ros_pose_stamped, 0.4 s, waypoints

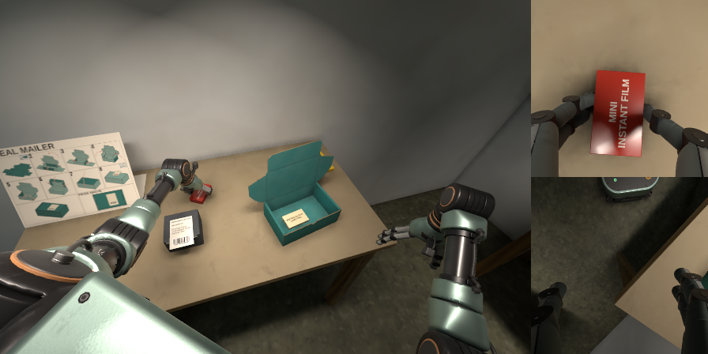R 578 -204 133, -2 8 -100, 9 99 7, 126, tips 0 -75 146, 12 74 147, -12 74 147. L 570 560 21, 36 9 -93, 22 -98 -1, 58, tips 0 35 145, 12 -35 146, -12 -45 146. Base. Camera 127 36 750, 63 30 -71, 43 -90 0
right_pose: {position: {x: 0.5783, y: -0.2043, z: 0.1335}, orientation: {x: -0.045, y: -0.998, z: -0.038, w: 0.012}}
right_gripper: {position: 0.1261}
right_thumb: {thumb_x: 0.0000, thumb_y: -0.0749, thumb_z: 0.1455}
right_index: {index_x: 0.0115, index_y: 0.0740, index_z: 0.1468}
right_middle: {middle_x: -0.0115, middle_y: 0.0735, middle_z: 0.1466}
left_pose: {position: {x: 0.5701, y: 0.5596, z: 0.0206}, orientation: {x: -0.976, y: -0.108, z: -0.190, w: 0.024}}
left_gripper: {position: 0.0576}
left_thumb: {thumb_x: 0.0000, thumb_y: 0.0347, thumb_z: 0.1449}
left_index: {index_x: 0.0115, index_y: -0.0355, index_z: 0.1464}
left_middle: {middle_x: -0.0115, middle_y: -0.0445, middle_z: 0.1460}
base: {forward: 0.0000, left: 0.0000, turn_left: 0.000}

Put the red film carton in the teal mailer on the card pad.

right_pose: {position: {x: 0.5787, y: -0.2041, z: 0.1333}, orientation: {x: -0.045, y: -0.998, z: -0.038, w: 0.012}}
right_thumb: {thumb_x: 0.0000, thumb_y: -0.0748, thumb_z: 0.1459}
right_index: {index_x: 0.0115, index_y: 0.0740, index_z: 0.1469}
right_middle: {middle_x: -0.0115, middle_y: 0.0731, middle_z: 0.1471}
left_pose: {position: {x: 0.5702, y: 0.5585, z: 0.0472}, orientation: {x: -0.976, y: -0.110, z: -0.189, w: 0.019}}
left_gripper: {position: 0.0378}
left_thumb: {thumb_x: 0.0000, thumb_y: 0.0214, thumb_z: 0.1430}
left_index: {index_x: 0.0115, index_y: -0.0209, index_z: 0.1444}
left_middle: {middle_x: -0.0115, middle_y: -0.0322, middle_z: 0.1461}
base: {forward: 0.0001, left: -0.0001, turn_left: 0.000}
